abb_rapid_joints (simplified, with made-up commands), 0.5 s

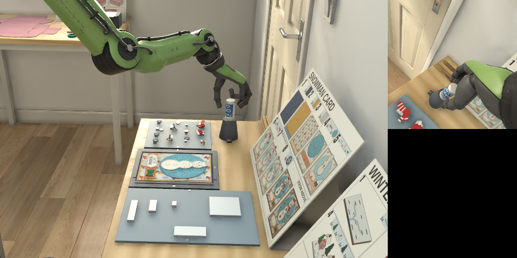R joints 19 26 68 -61 43, 559 -439 108, -1 0 -100, 70 -72 -1, 50, tips 15 14 124, 23 80 125, 6 79 125, -10 40 66. Torso joints 854. Base. Camera -561 -1004 645, 76 47 -45, 53 -84 2
MoveAbsJ [19.4,25.7,68.4,-61.3,43.0], v10, fine, tool0;
g_MoveTo 50.0;
Set_thumb [15.1,14.3,124.2];
Set_index [23.3,79.5,125.4];
Set_middle [6.2,79.1,124.9];
Set_ring [-9.9,40.4,66.0];
Set_torso [854.3];
Set_base [0.0,0.0,0.0];

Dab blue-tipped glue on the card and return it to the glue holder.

MoveAbsJ [19.3,25.3,65.7,-57.8,42.1], v30, fine, tool0;
g_MoveTo 50.4;
Set_thumb [15.2,14.8,124.2];
Set_index [23.3,79.7,125.5];
Set_middle [6.2,79.2,124.9];
Set_ring [-10.2,40.4,66.6];
